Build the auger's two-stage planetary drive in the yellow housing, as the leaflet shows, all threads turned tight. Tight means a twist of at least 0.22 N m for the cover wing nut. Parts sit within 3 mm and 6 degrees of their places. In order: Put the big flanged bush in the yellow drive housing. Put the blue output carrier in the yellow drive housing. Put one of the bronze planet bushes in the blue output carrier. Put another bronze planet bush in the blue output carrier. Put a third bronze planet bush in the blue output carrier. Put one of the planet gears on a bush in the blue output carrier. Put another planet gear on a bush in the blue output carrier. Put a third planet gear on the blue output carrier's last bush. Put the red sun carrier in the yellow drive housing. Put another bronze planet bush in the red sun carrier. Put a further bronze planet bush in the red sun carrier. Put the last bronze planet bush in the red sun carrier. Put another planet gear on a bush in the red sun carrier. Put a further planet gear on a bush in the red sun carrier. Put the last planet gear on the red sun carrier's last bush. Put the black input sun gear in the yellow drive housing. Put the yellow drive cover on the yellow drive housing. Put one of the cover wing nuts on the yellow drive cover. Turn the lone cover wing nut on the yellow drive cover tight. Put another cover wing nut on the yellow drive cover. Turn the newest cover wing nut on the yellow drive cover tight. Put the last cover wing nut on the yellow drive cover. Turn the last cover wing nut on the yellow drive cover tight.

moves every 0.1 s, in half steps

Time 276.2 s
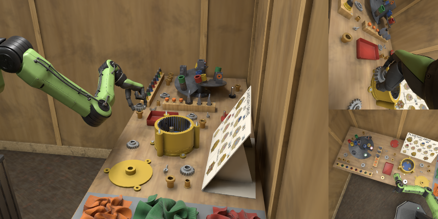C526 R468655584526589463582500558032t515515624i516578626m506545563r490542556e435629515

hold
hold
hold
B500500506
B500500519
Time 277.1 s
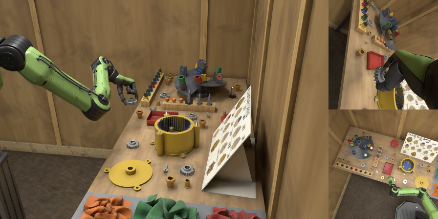C526 R454655603531589467573500569032t515515624i515578625m506545563r490542556e431629530

B501500572
R498496500 B501500571
B501500567
B500500558
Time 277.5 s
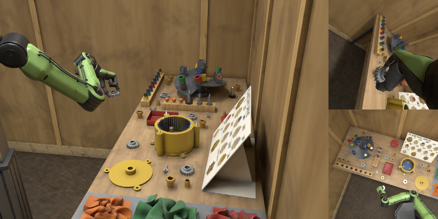C526 R429655626537589474557500582032t515515624i515578625m506545563r490542556e421629550

B501500545
B501500530
R500500498 B501500514
R502500498 B505500504
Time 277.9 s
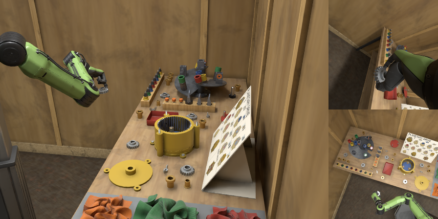C526 R415655635539589478549500587032t515515624i515578625m506545563r490542556e415629559

Rt500524495r500501500 B516500499
B529500501
B541500505
B551501507
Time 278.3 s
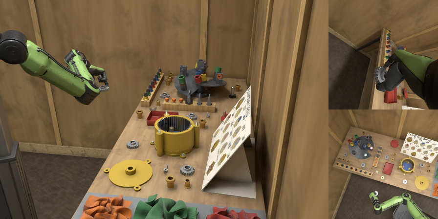C526 R414655644539589478550500587032t515515624i515578625m506545563r490543556e413629568

B559501507
B564501506
B565501504
B564501504
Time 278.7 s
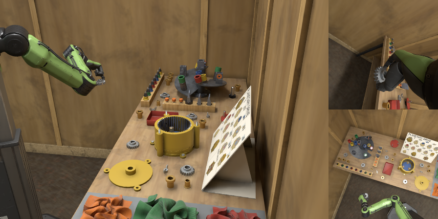C526 R405655670539589478549500587032t515515624i515578625m506545563r490543556e404629593

B561501503
B554501502
B545501501
B535501500
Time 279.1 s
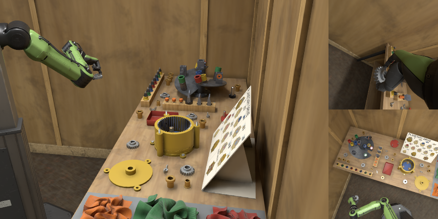C526 R396655693540589478549500587032t515515624i515578625m506545563r490543556e396629616

B522501500
B509501498
B501501493
B499501482
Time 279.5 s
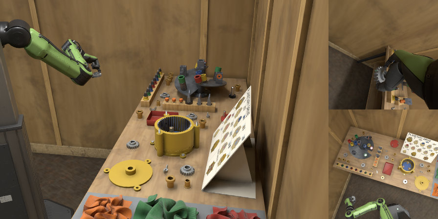C526 R395655698540589478549500587032t515515624i515578625m506545563r490543556e395629621

B500501470
R500500500 B500501459
B500501450
B500501441
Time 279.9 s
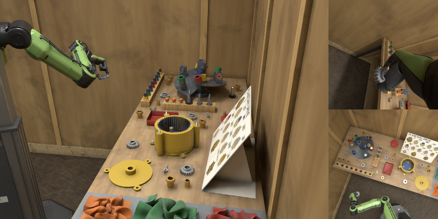C526 R410655687537589474558500581032t515515624i515578625m506545563r490543556e401629611

B500501434
R500498498 B500501427
B500501423
R500498498500502500500 B500501421
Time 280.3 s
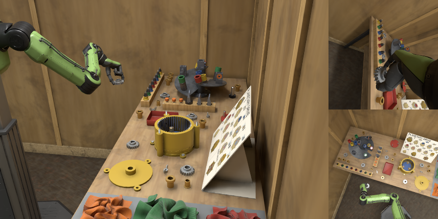C526 R435655663531589467574500568032t515515624i515578625m506545563r490543556e411629591

B500501419
B500501420
B500501422
B501501426
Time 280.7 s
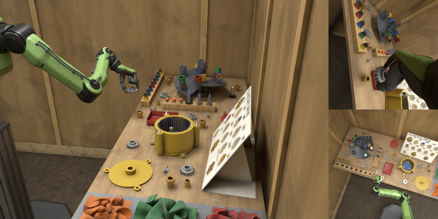C526 R457655631522589460588500548032t515515624i515578625m506545563r490543556e416629566

B501501431
B500501437
B500501446
B500501457
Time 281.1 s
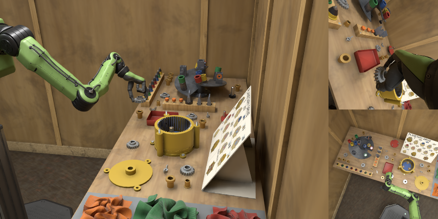C526 R468655602514589457595500530032t514515624i515578625m506545563r490543556e416629546

R498498502 B501501468
R499498504500498500500 B501501479
R499498504 B501501490
hold
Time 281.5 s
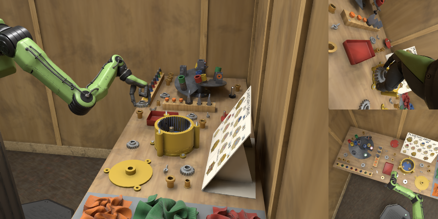C526 R471655591511589456597500525032t514515624i515578625m506545563r490543556e416629539

R498496502
hold
hold
hold
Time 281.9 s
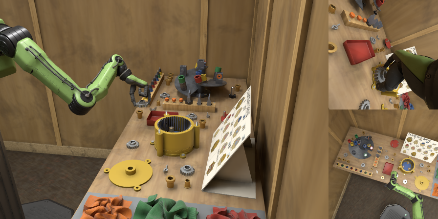C526 R471655592511589456597500525032t514515624i515578625m506545563r490543556e416629539

hold
R498500500 B500500500
R498512500e500514500
R500530500e500532500
R500544502e500544500
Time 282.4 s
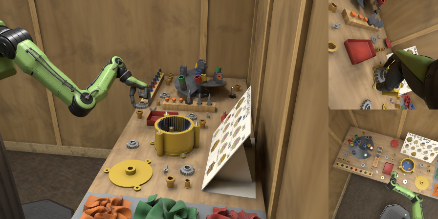C526 R471658592511589456597500525032t514515624i515578625m506545563r490543556e415632539

R500550502e498548500
R500552502e498548500
R498544502e500546500
R498532502e504542502
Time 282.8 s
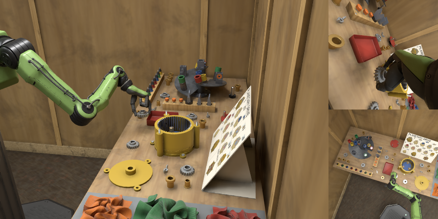C526 R471669592511589457597500525032t514515624i515578625m506545563r490543556e415642539

hold
hold
hold
hold
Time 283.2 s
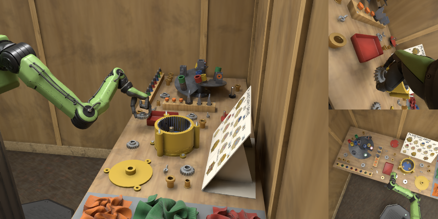C526 R471671592511589456597500525032t514515624i515578625m506545563r490543556e416645540

hold
R513490492498506498500
R526474483499512496500
R544456473497518492500
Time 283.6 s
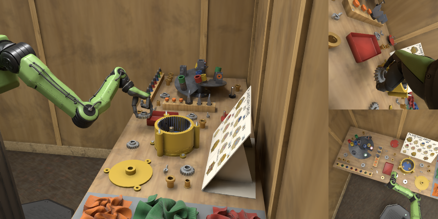C526 R474669590511589455598499521032t514515624i515578625m506545563r490543556e417643540

R555442463497524490500
R560432453497530490500
R559428449498532488500
R556428443500534488500
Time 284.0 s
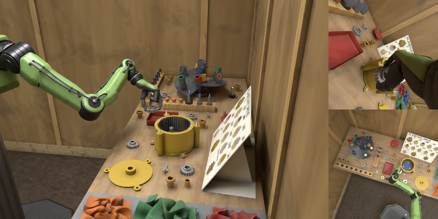C526 R486656581508588452600492501032t514515624i515578625m506545563r490543556e425634540

R552434440499536490500
R548456442501536496500
R542478443502536500500
R535496444504536502500
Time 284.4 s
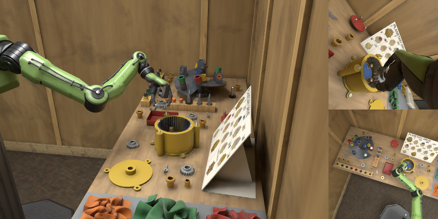C526 R496646569498588453596489474032t514515624i515578625m506545563r490543556e430626541

R531506444503536504500
R525510443505536507500
R519510444505536507500
R513510447505532507500
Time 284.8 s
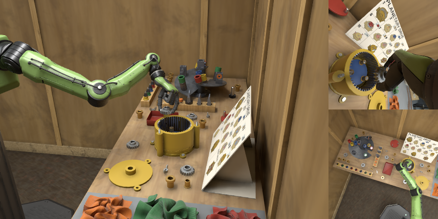C526 R502648557481589459586495449032t514515624i515578625m506545563r490543556e433621544

R508510453503530506500
R503508464503522504500
R499504478501516504500
R500502488
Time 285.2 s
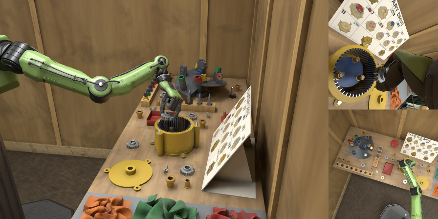C526 R502651550471589466576500435032t514515624i515578625m506545563r490543556e434618545

R499498496
hold
hold
hold
hold
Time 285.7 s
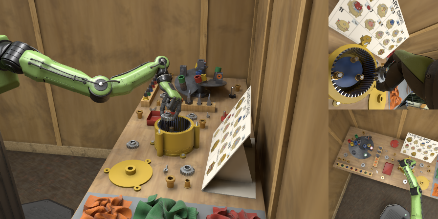C526 R502651549470589466576500435032t514515624i515578625m506545563r490543556e434618545

hold
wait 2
R503516506500496500500
R507534511500492500500
R508552515500488500500
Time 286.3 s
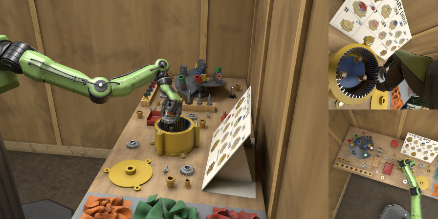C526 R503656550472589465578500438032t514515624i515578625m506545563r490543556e434620546

R508562515500486498500
R503566508
R498560502
R495542495500502500500
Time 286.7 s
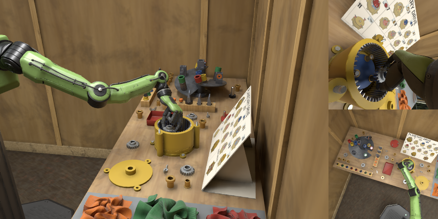C526 R504669552474589463581500442032t514515624i515578625m506545563r490543556e431625547

R495524493500506500500
R495510495500506500500
R496502498500506500500
R497498496500506500500
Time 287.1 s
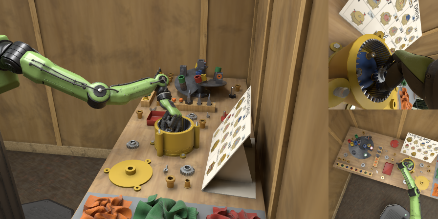C526 R503672551472589465579500438032t514515624i515578625m506545563r490543556e431626547

R497496496500506500500
hold
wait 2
R500500500
R500504500
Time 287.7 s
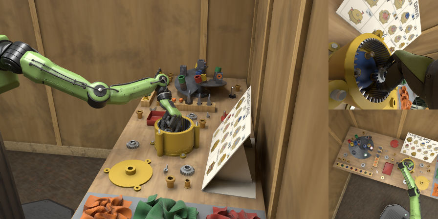C526 R503672550471589466577500437032t514515624i515578625m506545563r490543556e431625548

R498508502500498500500
R498508502
R500506502500498500500
R500504500
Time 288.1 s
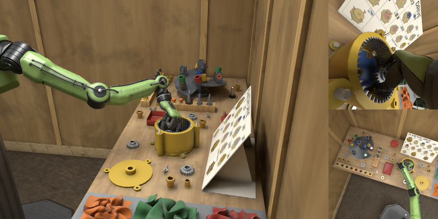C526 R503673550472589465578500438032t514515624i515578625m506545563r490543556e431626548

R500506500500500498500
R500510500
R500510500
R500508500502502498500
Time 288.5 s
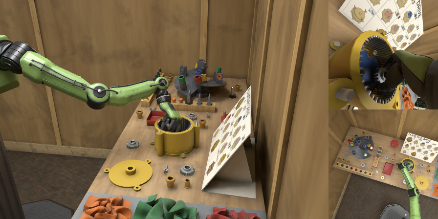C526 R503675550473590466578500438031t513515624i515578625m506545563r490543556e430627548

R500512500
R500514500
R500514500
R500512500502502500500
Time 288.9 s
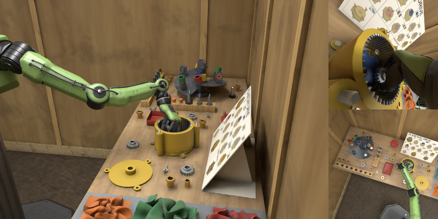C526 R503677550473590467578500437031t512515624i514578625m506545563r490543556e430627548

R500510500
hold
R500510500500500500500t505524496
hold
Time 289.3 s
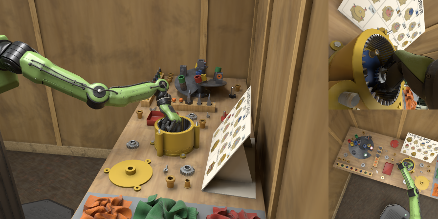C526 R503677550473591468577500436031t511515624i514578625m506545563r490543556e430627549

R502500500
hold
hold
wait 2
Rt506525495
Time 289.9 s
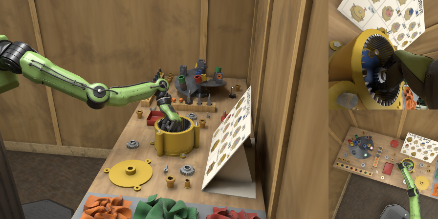C526 R503677550473591468577500436032t512514624i514577625m506545563r490543556e430627549

R502500500
hold
hold
hold
hold
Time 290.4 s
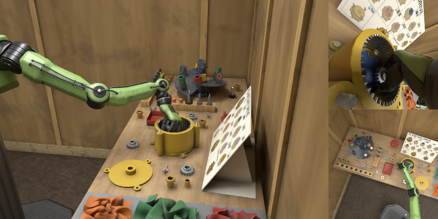C526 R503677550473591468577500436032t513514624i514577625m506545563r490543556e430627549

R502502502t502513498i501488498
Rt499500500i500500501
Rt500499500i500502500
Rt501498500i501503500
Rt501498500i500502500
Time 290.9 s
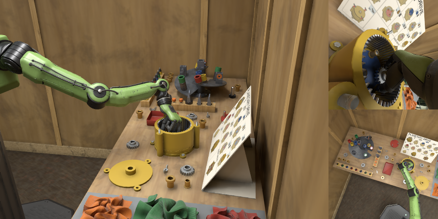C526 R503677550473591468577500436037t512511624i514581626m506545563r490543556e430627549

Ri500501500
R498490500500502500500t501499500
R498474500500504500500
R502452502500504500500t501500500i501500500m500499502r500499502
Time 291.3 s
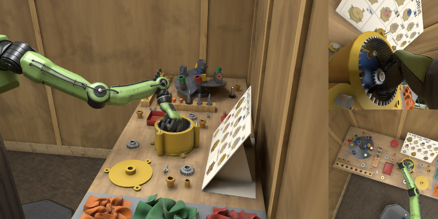C526 R503674550472590468576500435038t513510624i514582626m506545563r490543556e431626548

R505434507500500500500t501501500m500499506r500499505
R507424509500496500500m500498507r500499505
R507424511500492500500m500500506r500499505
R507436509500490500500t501501500m500500505r500499505
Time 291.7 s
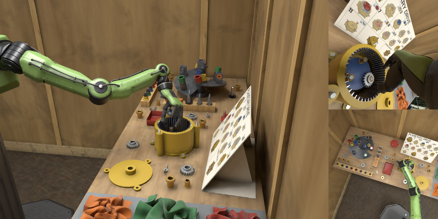C526 R505658552474591467578500438037t514511624i515582626m506543571r490542562e433622547

R505452509500490500500m500501504r500499504
R501472506r500499503
R500488502
hold
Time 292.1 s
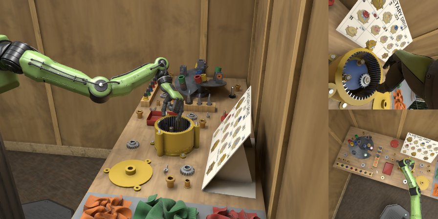C526 R505653553475591466580500440036t515511624i515582626m506544574r490540566e434620547

hold
hold
R500500500
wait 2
R503494504500496498500t500508500i500492500
R509488509502494496500t500512500i500488500
R511486507505504489500t500512500i500488500
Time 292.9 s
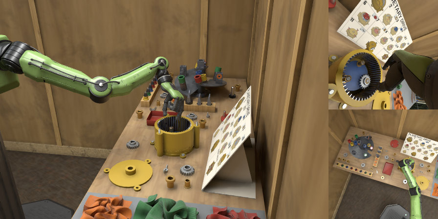C526 R506652554477591466581499442027t515518624i515575626m506544574r490540566e434619547

R512488504508518481500t500510500i500487500
R510488499509524477500t500509500i500493499
R510488499509526475500t500502500i500497499
R510490499510524471500t501505499i501492498m500500499r500500499
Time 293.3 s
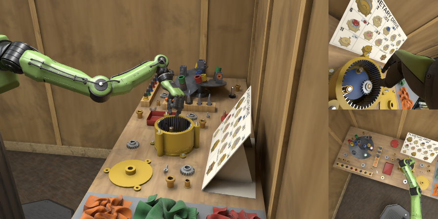C526 R509650554487596475571492430011t515528624i515564625m506544574r490540566e434618546

R510490499508522471500t500502500i500498500m500500501r500500501
R508488499506520470500t501505499i501497499m500499500r499500500
R508488499506516472500t501513496i502490496m500500498r500500498
R506492501505510478500t500501500i500499500m500501500r500500499
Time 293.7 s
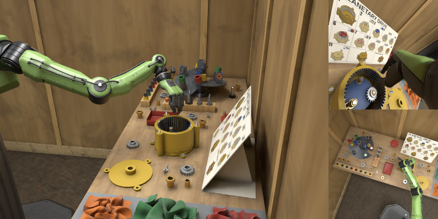C526 R512648555505598481557482420001t516534623i517558623m506543573r490540565e434619543

R506494501504506484500t500506499i500495499m500500499r500500499
R502498500501504492500t501511497i501490497m500500497r500500497
Rt500495502i499506502m500500501r500500502
R498500500500500500500r500500502
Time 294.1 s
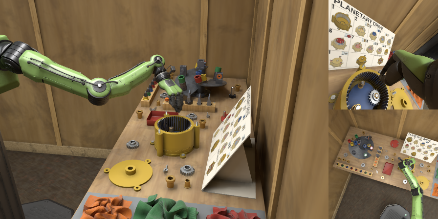C526 R513647555511598483553479418000t516540622i517553623m506544571r490540563e433619542

Rt499491502m500500502
Rm500500501
hold
hold
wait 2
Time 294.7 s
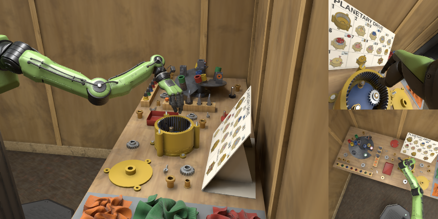C526 R513647555511598483553479418007t515531624i516562625m506544574r490540566e433619542

R496498514500494500500t500492500i500509500
R490496527498488502500t500483500i500517500
R481496542496480503500t500476500i499524500
R475494553494472503500t500481500i499519500
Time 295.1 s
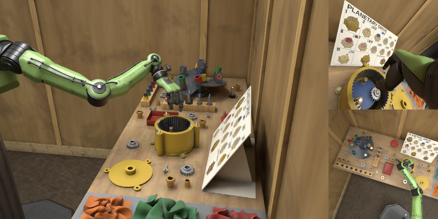C526 R510647561512598482562479425036t515512624i515582626m506544574r490540566e433621542

R470494561493468505500
R466494562493466505500
R462496564493466505500
R458496563493464505500
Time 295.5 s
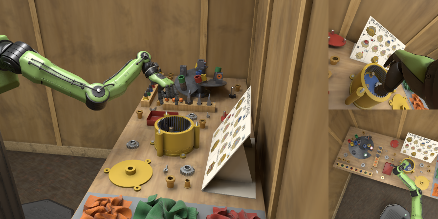C526 R502646574513597480580477444047t515505624i515589626m506544574r490540566e431625542

R452500560493464505500
R448508560493466505500
R442522561495466509500
R437536565496468514500
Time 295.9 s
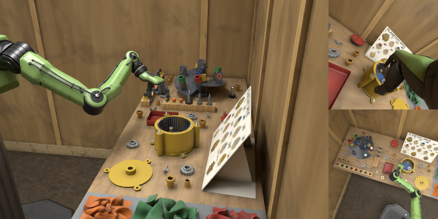C526 R490648586514597479592480467047t515505624i515589625m506544574r490540566e428631543

R431544564498468514500
R428546561498468514500
R424544559500468514500
R422542557500470516500
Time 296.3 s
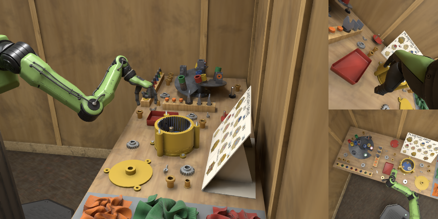C526 R475658599509598480599489490047t515505624i515589625m506544574r490540566e421640546

R418540554500470516500
R415536554502468514500
R411532549502468512500
R410528545502468512500
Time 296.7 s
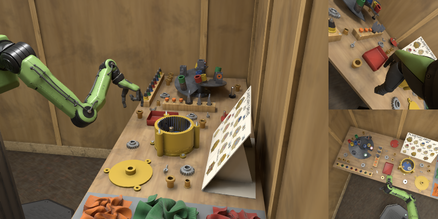C526 R456665609504598482599499513047t515505624i515589625m506544574r490540566e412649550

R408524543504468513500
R404522540504468513500
R400516538506468513500
R399512533506468513500
